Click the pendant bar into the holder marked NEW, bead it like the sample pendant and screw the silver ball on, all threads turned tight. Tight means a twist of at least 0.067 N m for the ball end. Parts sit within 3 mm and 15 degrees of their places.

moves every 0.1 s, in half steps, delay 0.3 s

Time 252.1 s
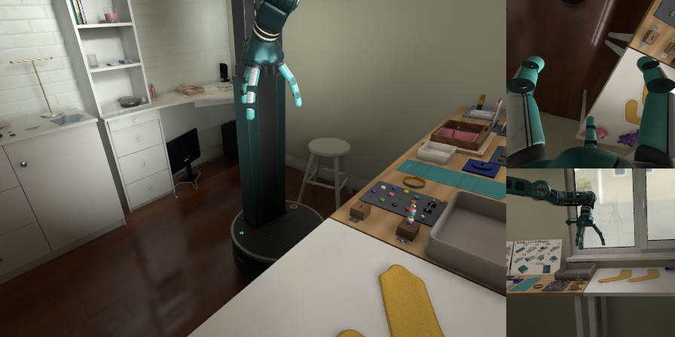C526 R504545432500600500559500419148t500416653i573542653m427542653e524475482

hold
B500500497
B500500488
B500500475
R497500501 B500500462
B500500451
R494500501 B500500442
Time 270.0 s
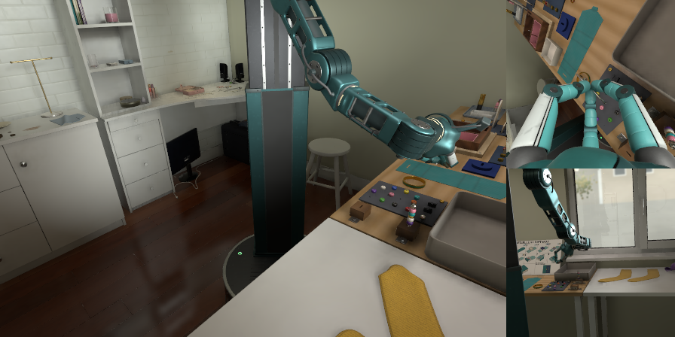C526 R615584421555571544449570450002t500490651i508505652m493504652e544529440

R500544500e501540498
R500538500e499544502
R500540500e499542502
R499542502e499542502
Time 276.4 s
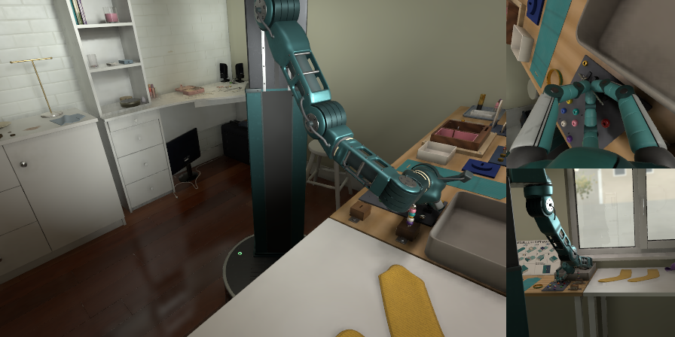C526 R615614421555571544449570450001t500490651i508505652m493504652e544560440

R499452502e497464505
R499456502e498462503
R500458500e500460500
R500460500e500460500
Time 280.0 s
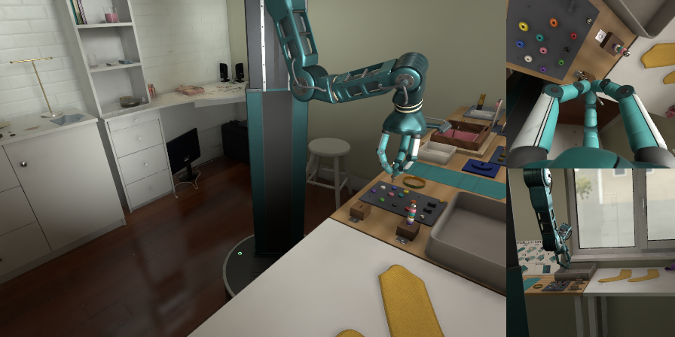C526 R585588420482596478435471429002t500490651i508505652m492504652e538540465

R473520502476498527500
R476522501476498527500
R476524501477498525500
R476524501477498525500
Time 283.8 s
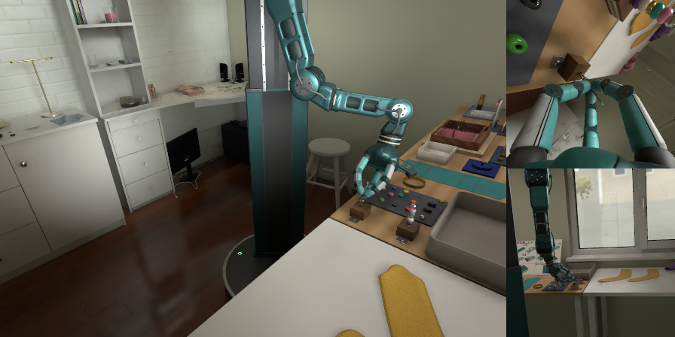C526 R570606422444557440467418453001t500491651i508505652m493504652e539542476

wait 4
R503500502
R507500504
R505498503502500497500
R500498500507500493500t500499500
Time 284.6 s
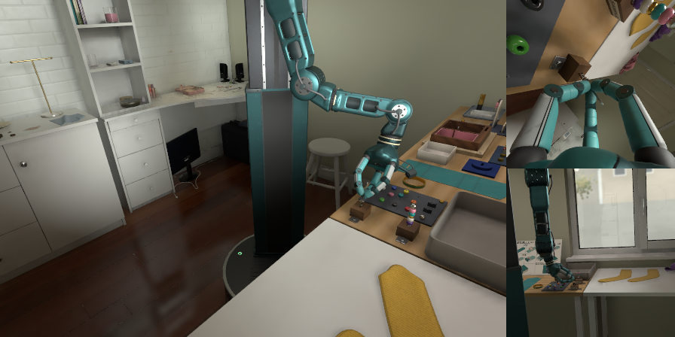C526 R570606422444557440467418453001t500491651i508505652m493504652e539542476

R495500497511500490500
R494500494513500487500
R493500493514500485500m503498498
R492500495514500485500t500501500m504498498
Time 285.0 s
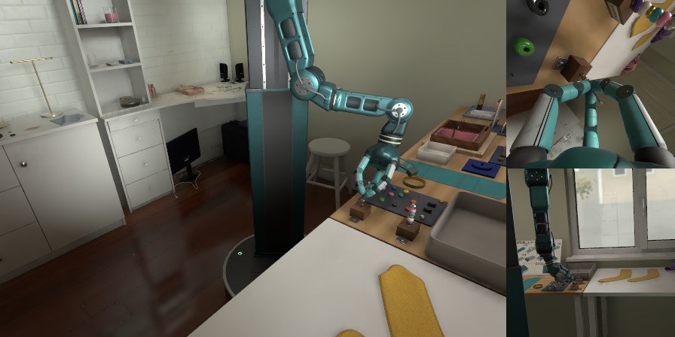C526 R571606423445559440466419452001t500491651i508505652m493504652e538543476

R494500494513500487500i496497498m505497498
R494500494513500487500t500502499i495497497m505497497
R494502494512500489500t500502499i494497497m506497496
R493502496511500490500t500502499
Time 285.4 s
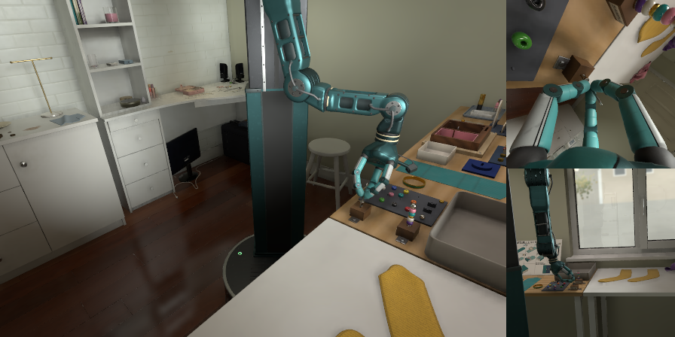C526 R570607422452569447458428444002t500490651i508505652m493504652e534543476

R495500497506500494500t500500501i496498498m504498498
hold
hold
Rt500500499
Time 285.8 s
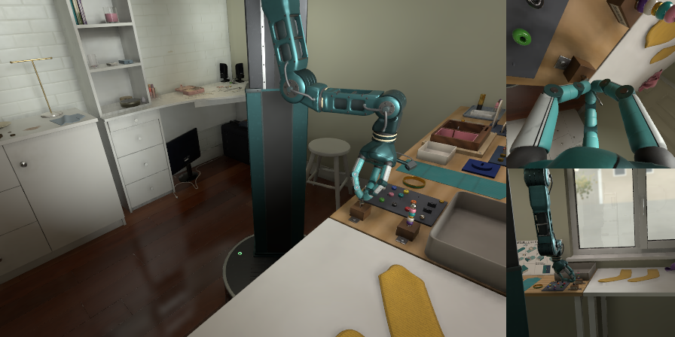C526 R569607421459578454452438438001t500491650i508505652m493504652e531544476

hold
hold
Rm503498498
hold
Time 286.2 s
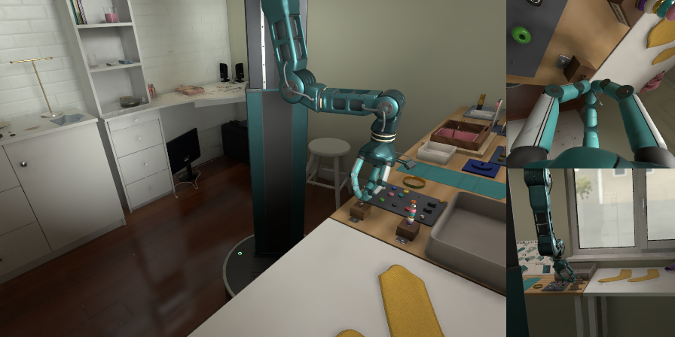C526 R568607421460580455451440437001t500491651i508505652m493504652e531544476

hold
R499500497507502493500
R498500496514504485500
R494500494520504480500
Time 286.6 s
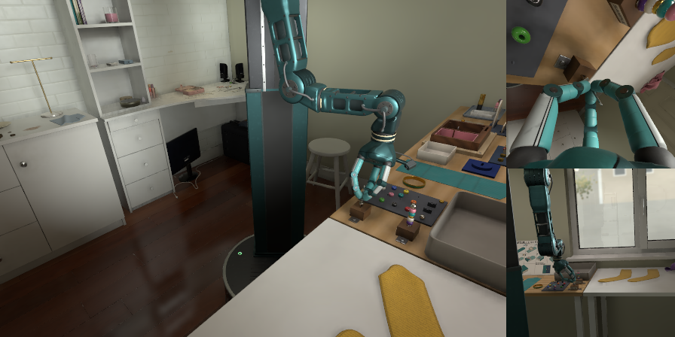C526 R568607420460580455451440437001t500491650i508505652m493504652e531544476

R494500494522504476500t500500501
R494502494524506477500
R496502495524506477500t500501500m504497498
R497502493525506476500i495497497m505497497
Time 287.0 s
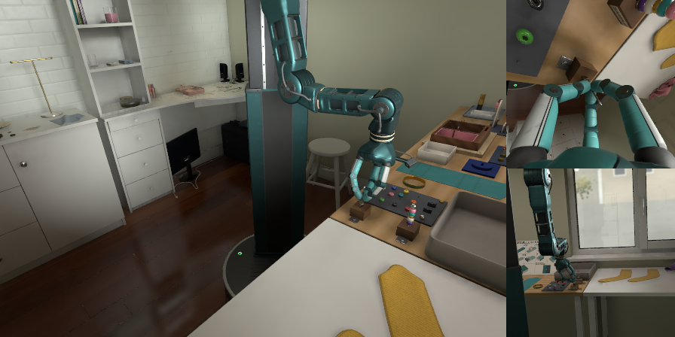C526 R568607420467587464444451433001t500491650i508504652m492504652e530544474

R496504495525506476500t500502499m506497497
R498504496522506476500t500502499i494497497m506496497
R497504498521506478500t500501500i496497498m505497498
R497506498515504484500t500499500i497498498m504498498
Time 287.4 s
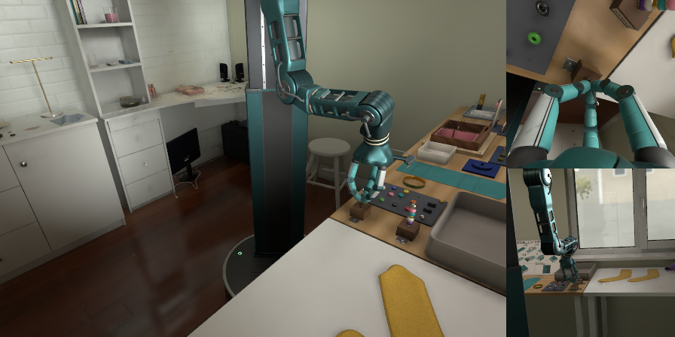C526 R568608419481596480436472429001t500491651i508504652m493504652e528544471

R498512499509504489500
R500518500505502496500t500501499
R500522500t500503499i497498499
R500522500i497498499
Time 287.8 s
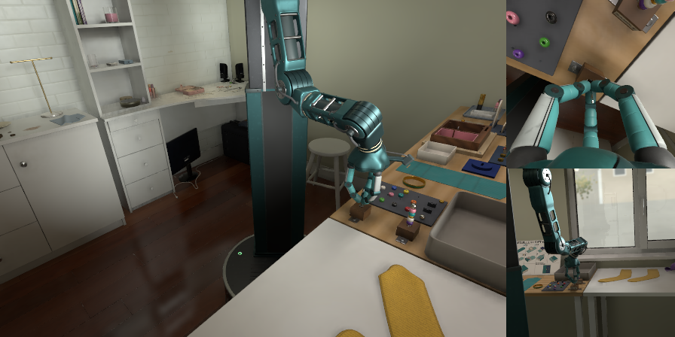C526 R568609419498600498429497429000t500491651i507504651m493504652e527543467

R502520501i496497499m503498499
R503518499i495497498m504498499
R503518499
hold
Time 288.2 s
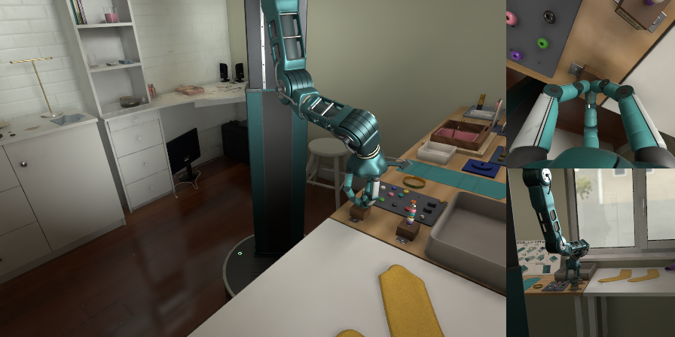C526 R567612419500600500429500430000t500490651i507504651m495503650e527542465

hold
R503508499
R503498499
R503488499
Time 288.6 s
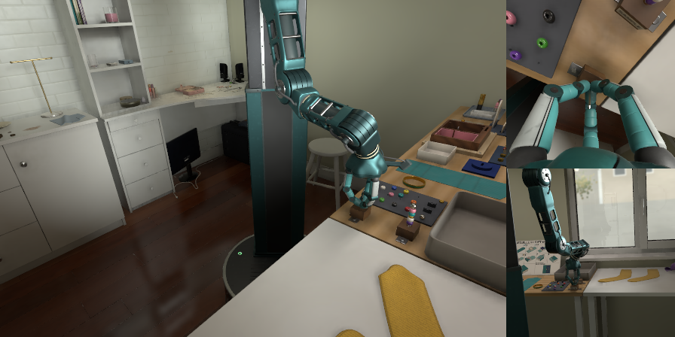C526 R567612419500600500429500430000t500490651i507504651m495503649e527542465

R502482501
R502484501i496498497m506497496
Rt500501499i499499499m505497497
hold
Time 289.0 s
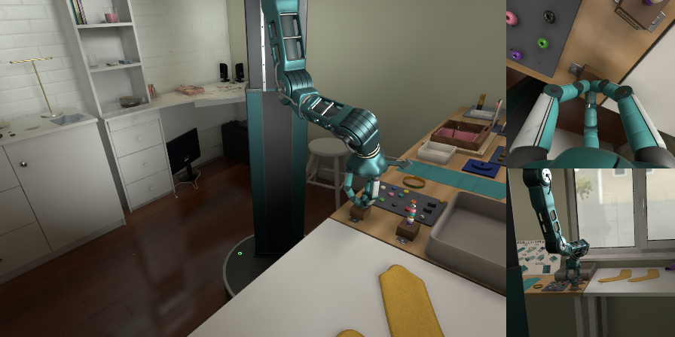C526 R567611419500600500429500430000t500490651i506504651m494503651e527543466

Ri497499498
hold
hold
Rm505497497
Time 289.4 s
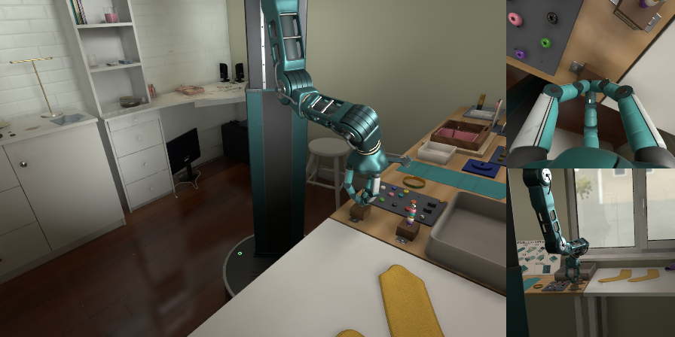C526 R567609419500600500429500430000t500490651i507504652m494503651e527543466

Rt500502499m506496496
Rt500503499i496498498m507496496
Ri496498498
Rt500502499i496499498m506496496
Rt500491503i506504503m496502501
Rt500472508i524514508m476513508
Rt500449507i548528507m448530506
Rt500442499i549529501m440534499
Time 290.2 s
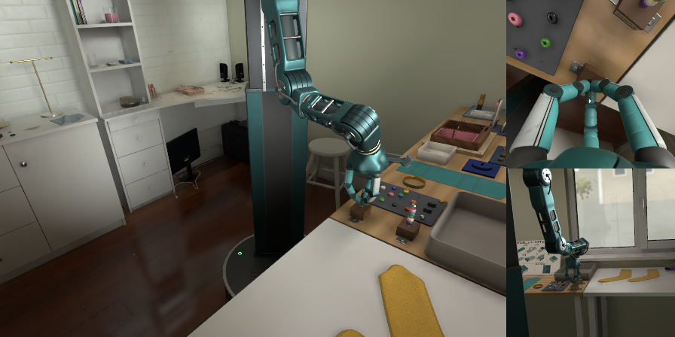C526 R567609419500600500429500430000t500490651i507504651m494503651e527543466

Rt500458494i537522496
Rt500477494i525515493m478513493
hold
hold
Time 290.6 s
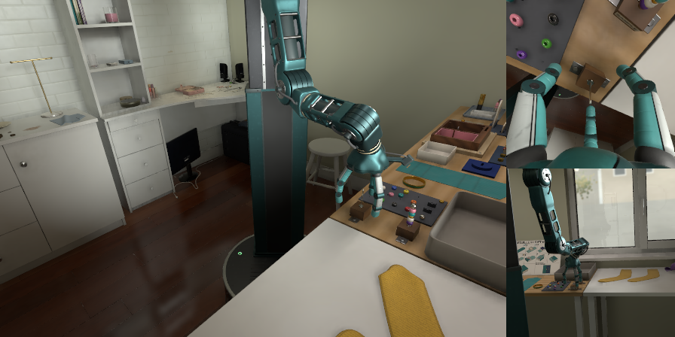C526 R568609419500600500429500430116t500431658i554531659m441534658e527543466

Rt500497499
Rt500498499
Rt500499499
R500498500
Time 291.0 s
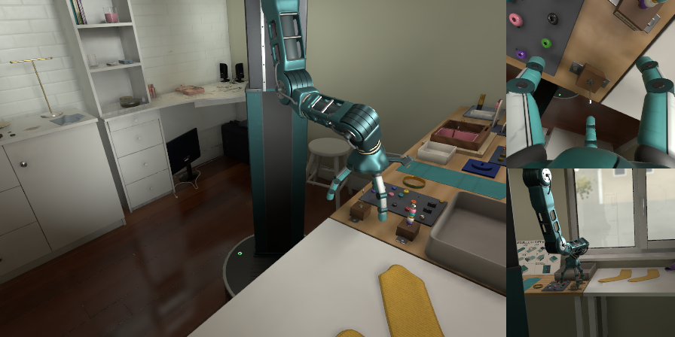C526 R568609419500600500429500430148t500417653i572541653m428542653e527543466

Re499516502
Re499526502
R500500500e499526502
R500500500e500516500
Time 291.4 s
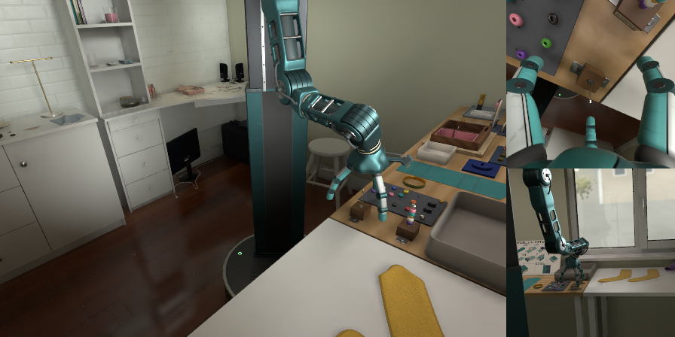C526 R568609419500600500429500430148t500415652i573542653m427542652e527543466

hold
hold
R500494500t500502500i500500499m501499500
R500488500t500508500i495497499m506497500
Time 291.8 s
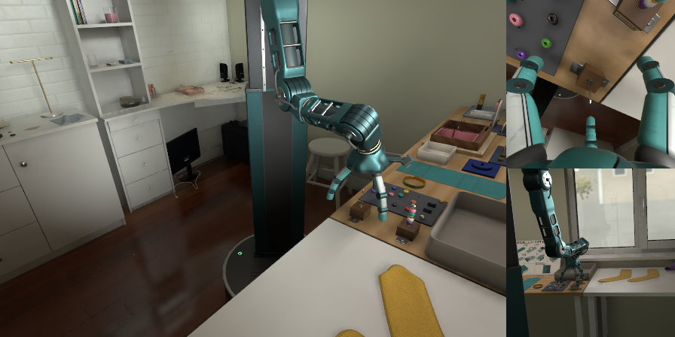C526 R568609419500600500429500430148t500415652i573542653m427542652e527548466

R500480500t500513500i490494500m511494500
R500476500t500511500i490494500m510494500
R500474500t500508500i490494500m510494500
R502474501t500505500i490494500m510494500
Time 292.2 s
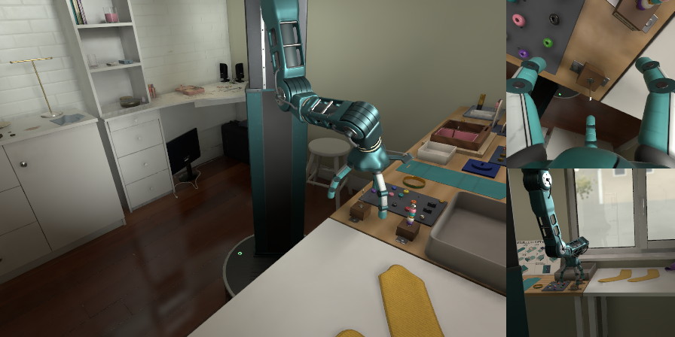C526 R568608419500600500429500430146t500419652i571541653m430541653e527548466

R505480508500498500500t500504500i490494500m510494500
R510488514t500505500i490494500m510494500
R516500520500496500500t500507500i490494500m510494500
R518512523500496500500t500509500i490494500m510494500
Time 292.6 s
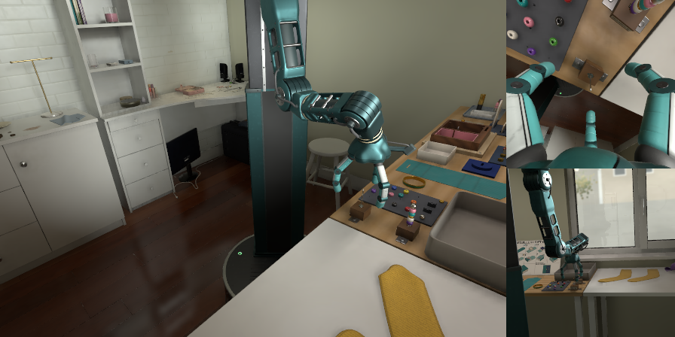C526 R568601419500600500429500430113t500432652i556532653m445532653e527548466

R519516526500496500500t500509500i490494499m510494498
R521516527500494500500t500509500i490494494m510494493
R521516527500494500500t500509500i490494490m510494489
R519516526500494500500t500509500i489494486m511494487
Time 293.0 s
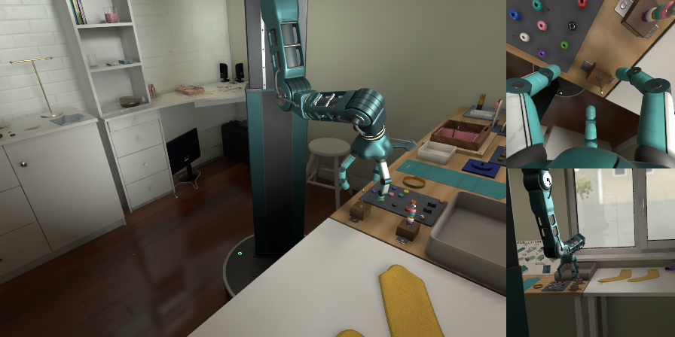C526 R571602423500600500431500428092t500440652i545526653m456526653e527548468

R519516526500494500500t500512494i490494490m510494491
R520514525501494498500t500512490i491495494m509495495
R518514523501494498500t500511487i492495498m508495498
R518514521500494500500t500512489i490494499
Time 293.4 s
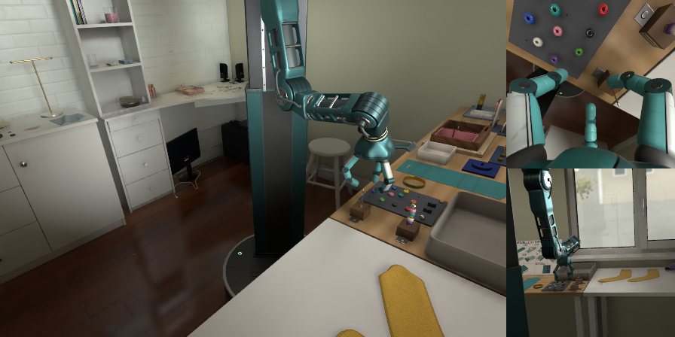C526 R576606430499600500434499425058t500453652i529517640m472516640e527549471

R515514521500494500500t500509494i495497500m505497500
R517512522500494500500t500507498i496497500m504497500
R517512522500492500500t500505500m504498500
R517512522501492498500t500505500i498499500
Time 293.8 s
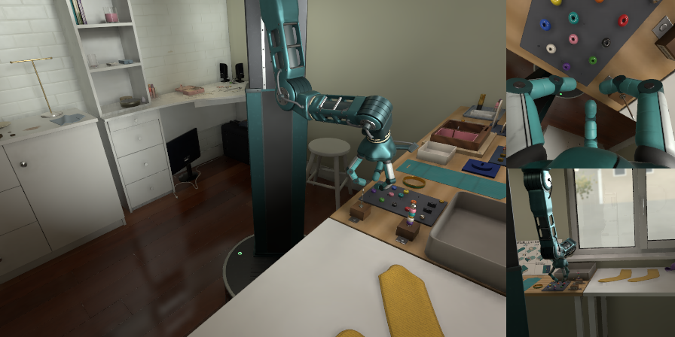C526 R580609435500600500438499422032t500470637i518511637m481511636e528549473

R518512521501494498500t500507500
R516512520500494500500
R513512517500494500500t500500499
R511510516500494500500t500501498i496498498m504498498
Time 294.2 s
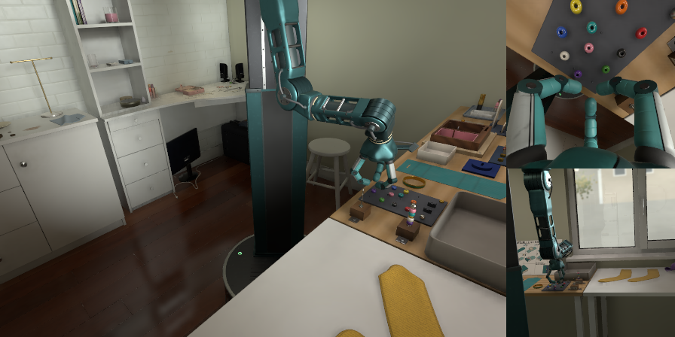C526 R583612440500600500442500419022t500477637i516509637m485509637e528549474

R509506513500494500500t500502500i499500500m501500500
R506504509t500502500i498499499m502499499
R504502505t500504499i496498498m504498498
Rt500501501i502501501m498501501
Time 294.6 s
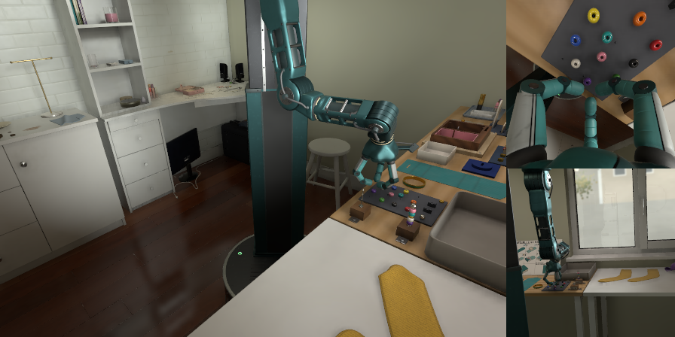C526 R586614444499600500446499416017t500480635i514508636m486508636e529549474

Rt500500501
hold
hold
hold
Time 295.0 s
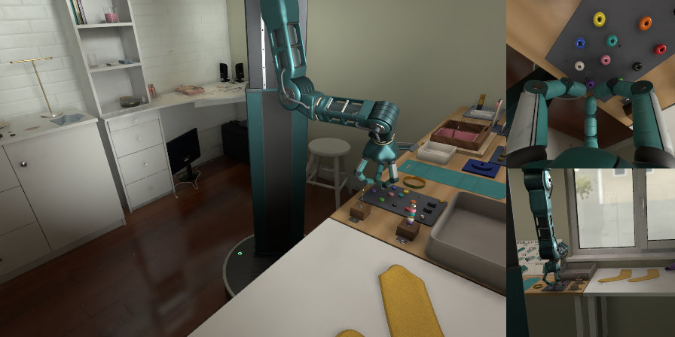C526 R587614445500600500447499415014t500483636i513507636m487507636e530549475

hold
R500514500
R499528502
R499526502
R500520500
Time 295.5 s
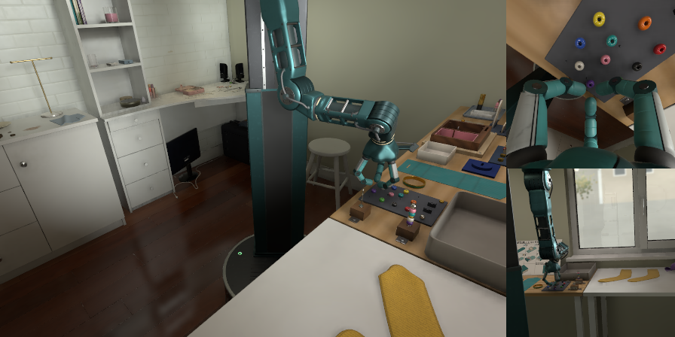C526 R587615445500600500447500415018t500483637i515509637m485509637e530549475

R500512500
hold
hold
R500500500t500503500i497498500m503499500
